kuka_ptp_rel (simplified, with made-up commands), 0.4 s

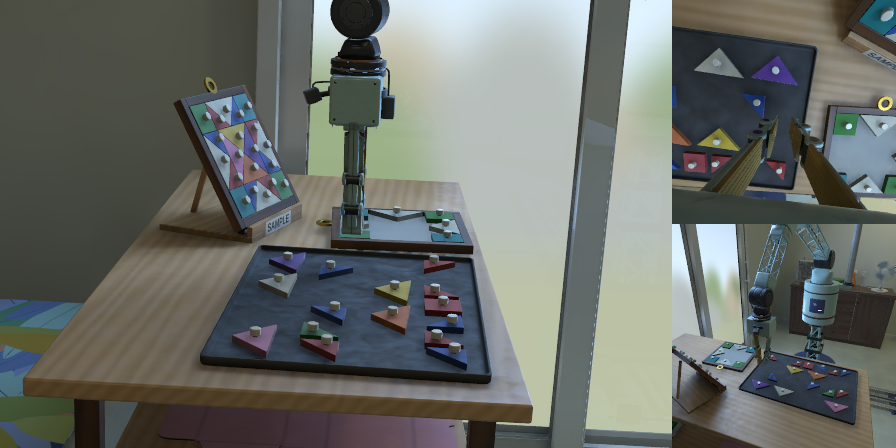R joints 9 61 85 -1 35 -6, 905 -136 845, -1 -1 -100, -4 -100 1, 25. Torso joints 242. Camera 863 1669 1293, 4 -97 -25, -100 -5 4

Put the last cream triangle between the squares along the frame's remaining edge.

PTP_REL {A1 -5.04, A2 2.76, A3 -7.97, A4 -0.07, A5 5.20, A6 5.12}
